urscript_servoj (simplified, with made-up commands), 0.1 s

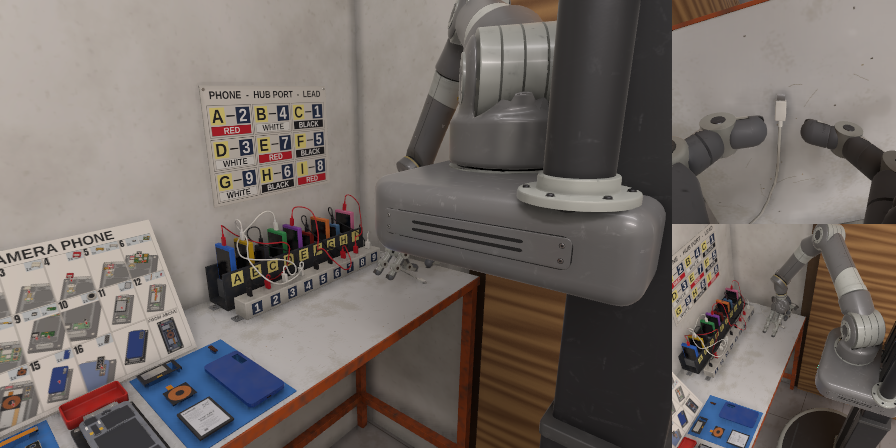R joints 59 65 19 90 -46 44 -103, 439 -393 825, -11 4 -99, 31 95 0, 27, tips 0 -26 158, 30 125 156, 0 24 160, -30 125 157. Torso joints 905. Base. Camera -153 535 1267, 68 -68 -27, -72 -70 -4
servoj([1.0231, 1.1329, 0.3280, 1.5747, -0.8024, 0.7643, -1.7945])
rq_move(210)
set_thumb([0.000, -0.026, 0.158])
set_index([0.030, 0.125, 0.156])
set_middle([0.000, 0.024, 0.160])
set_ring([-0.030, 0.125, 0.157])
set_torso([0.905])
set_base([0.000, 0.000, 0.0000])

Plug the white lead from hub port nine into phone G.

servoj([1.0167, 1.1568, 0.3240, 1.5537, -0.8035, 0.7565, -1.7911])
rq_move(209)
set_index([0.030, 0.126, 0.156])
set_ring([-0.030, 0.126, 0.157])
